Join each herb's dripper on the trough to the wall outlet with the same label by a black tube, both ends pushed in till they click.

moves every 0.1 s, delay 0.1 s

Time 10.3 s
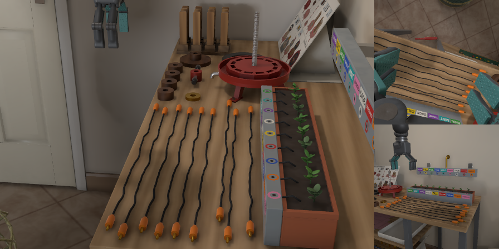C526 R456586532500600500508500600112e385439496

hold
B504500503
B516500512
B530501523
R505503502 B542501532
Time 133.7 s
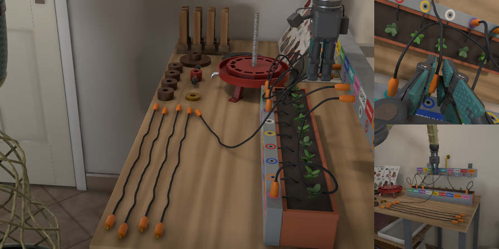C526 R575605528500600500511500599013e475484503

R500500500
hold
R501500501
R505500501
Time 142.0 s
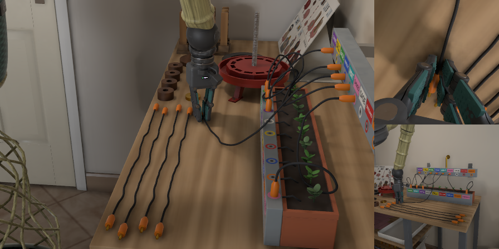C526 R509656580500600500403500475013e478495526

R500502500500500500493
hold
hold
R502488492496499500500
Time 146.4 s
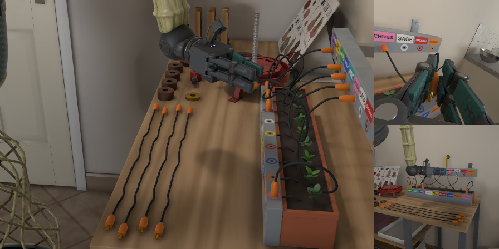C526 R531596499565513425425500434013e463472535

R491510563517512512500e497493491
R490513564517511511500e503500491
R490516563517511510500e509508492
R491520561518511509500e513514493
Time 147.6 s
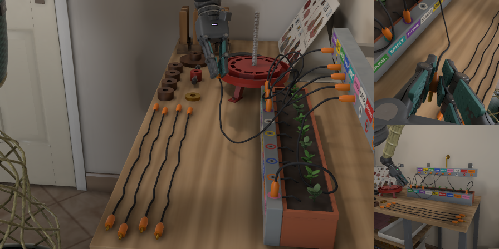C526 R519623575513582444403499477013e474490532

R498559511e514544512
R498550503502500500500e510535510
R499536501
R499521501
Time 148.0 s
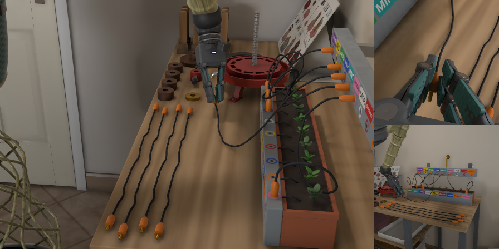C526 R518646582509586450402500481013e480507537

R499514500500500500511
R500507500
hold
hold
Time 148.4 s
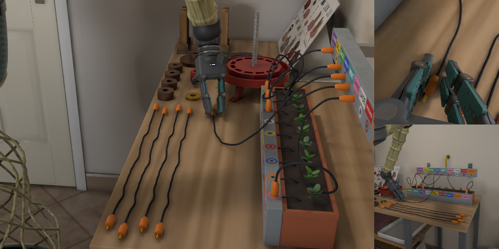C526 R518652583509586450402500481024e481512539

R500499499503500500500
R500502497514500503500e505489471
R501504494526500505500e505478453
R501504492533500506500e505478444
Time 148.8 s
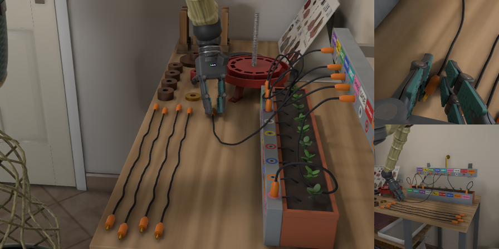C526 R518653582508590458402500481024e481510534

R500505493533500507500e505486441
R500503497522500505500e504495459
hold
R500500501503500500500
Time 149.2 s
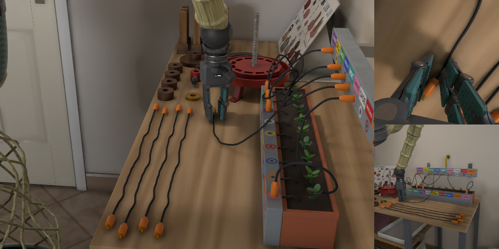C526 R518655579500600498402500481024e483504514

R499500501
hold
hold
hold
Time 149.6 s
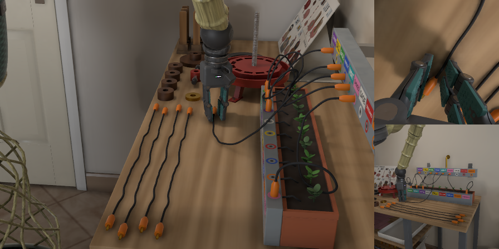C526 R518655580500600500402500481024e483504512

hold
hold
hold
R500500502500506500500
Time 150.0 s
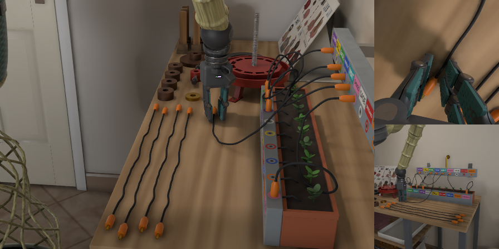C526 R518655580500600500402500481024e483504512

R499500504499512500500
R498500505499514500500
R498500504500514500500
R499500503500514500500
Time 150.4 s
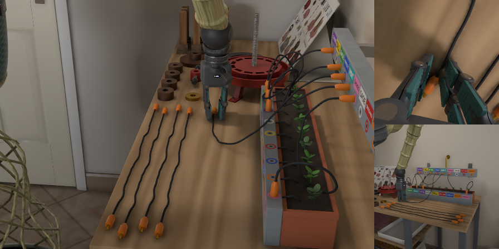C526 R518655581500600500400500495024e482503516

R499500502500512500500
R499500502500507500500
hold
hold
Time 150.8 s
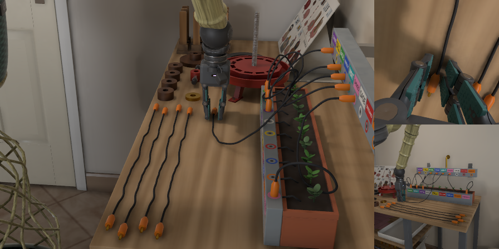C526 R518655582500600500401500511024e481501519

hold
R500503501500501500500
R500505502500502500476
hold
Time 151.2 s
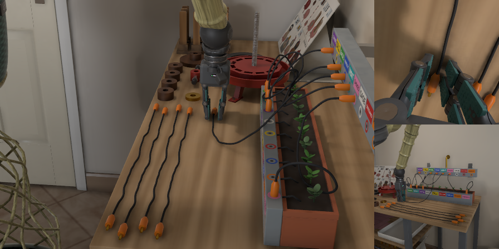C526 R518655582500600500401500512024e482502520

hold
hold
hold
hold
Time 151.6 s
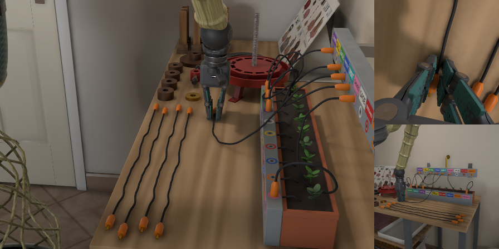C526 R518656582500600500401500513013e482502520

R500488494498498501500
R502472487495497501500e495482489
R504455479492495501500e490470486
R505446474489494501500e486465488
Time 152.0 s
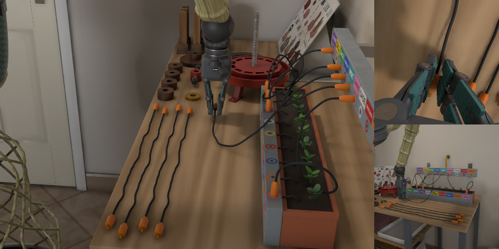C526 R519648579499600495401500510013e480498518

R506443473488493501500
R506443473488493501500
R507444469487493501500
R507446465485492500500e479467497
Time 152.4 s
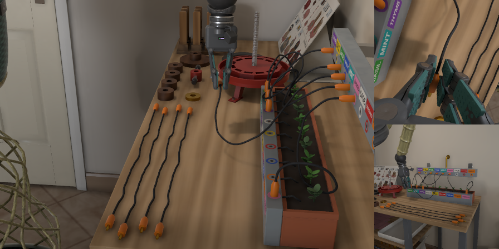C526 R521624567500598479400500500013e473482513

R508452459482490499500e479470502
R511457454480489498500e479472509
R512466448477488497500e480476516
R513474443476486496500e481480522
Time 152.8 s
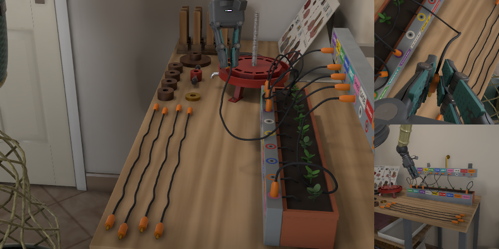C526 R525604548507589455401500485013e464468512

R514481440475485494500e483485527
R515484439474485492500e485489531
R514487439474485491500e486494536
R514487439475485490500e488498538
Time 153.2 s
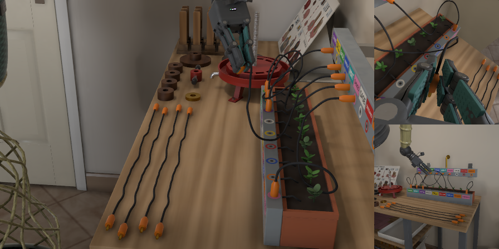C526 R531597522526567430407500464013e457461522

R514487440477485488500e492504538
R514489442478485487500e500512532
R513501449479485487500e516524512
R512515457481486487500e528537506
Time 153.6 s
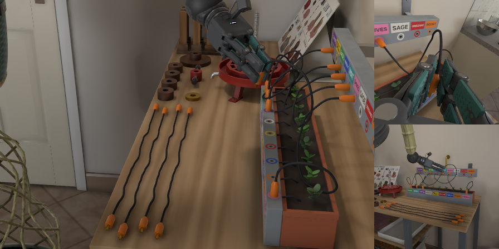C526 R537592497551535421416500446013e454463535

R511530470485489488500e534549509
R509541484488491491500e538555497
R506549495491493492500e538560493
R504551498494494493500e531561503
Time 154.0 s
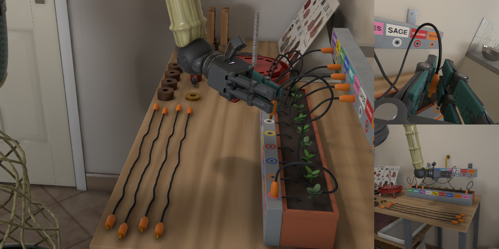C526 R541606486566510425425499434013e468481536

R503546500495495495500e522555510
R502535503496496497500e515543508
R501518502
R500506500
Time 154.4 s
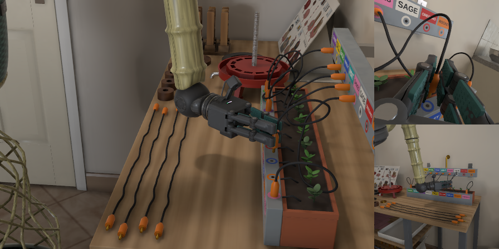C526 R543623486571500429429499429013e478504538

hold
hold
hold
hold
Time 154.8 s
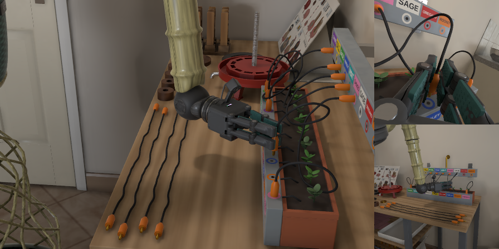C526 R543624486571501429429500429013e479506538

hold
R499500500
R498504500499499499500
R497508500
R498509500
R499507500
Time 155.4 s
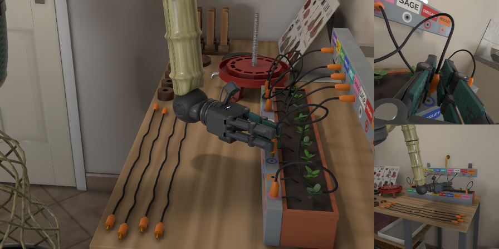C526 R542625485571500430430500429013e479508538

R499506500
R500506500
R500505500
hold
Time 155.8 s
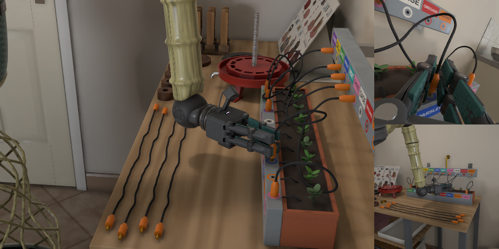C526 R542628485571499430430500429013e480511539

hold
R500506500
R500510500
R500514500
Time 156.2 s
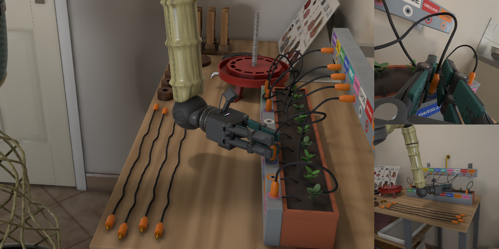C526 R542629485571499430430500429013e480512539

R500517500e505514495
R500517500
R500517500
hold
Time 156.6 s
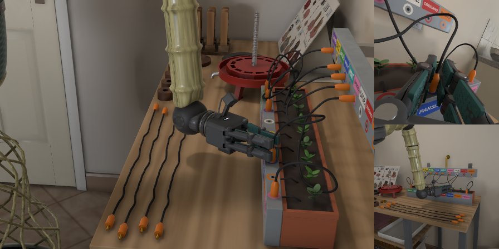C526 R542631485571496430430500429013e482515538

R500515500
R500507500
R500500500
R500499500
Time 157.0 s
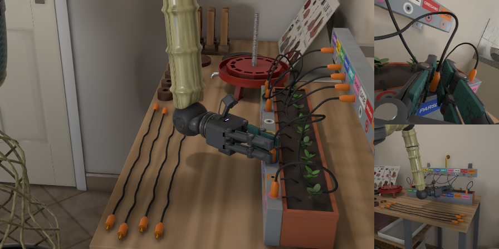C526 R542632485571497430430500429013e482516539

hold
R499499501
hold
R499499501501500500513
hold
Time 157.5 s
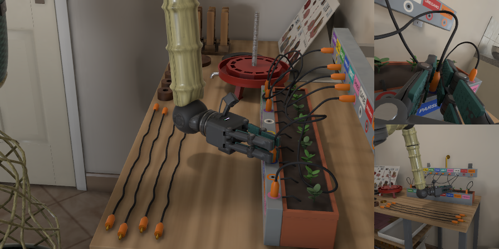C526 R542631485571499430430500429013e481514539

hold
hold
R497499503
R482493517501500502500e494486506
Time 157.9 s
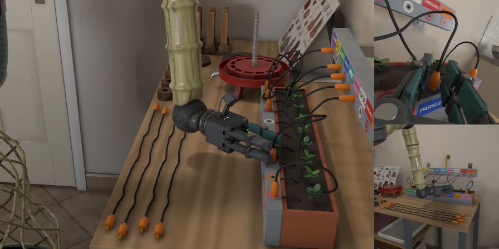C526 R542631485571499430430500429026e481513539

R468485530503500504500e493470492
R473475527507500507503e490452478
R485469514511500511504e484439471
R493467506513500513500e477432469
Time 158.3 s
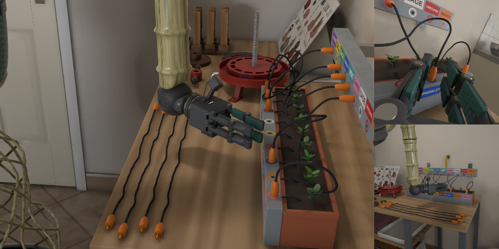C526 R532625495571508430430500429027e478501535

R494466507514501514503e473434464
R491467515516503516500e469436460
R489471524518506517503e469444460
R487483535518510516500e476462469
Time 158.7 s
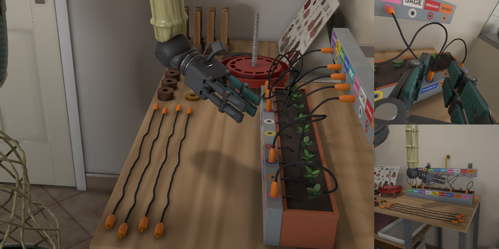C526 R529611499565536434429500430033e467474521

R486494544517513514503e488481478
R485503552517515513500e498496483
R483507557519517512503e505504482
R481509560520519512500e510511481
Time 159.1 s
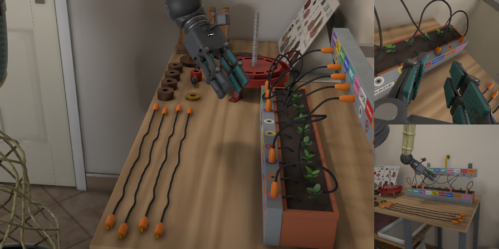C526 R522607517544565437418501443038e461463511

R481509562521520511503e514515480
R481511564523520509500e516519481
R482515563523519508500e517522484
R482521561523519506500e517525488
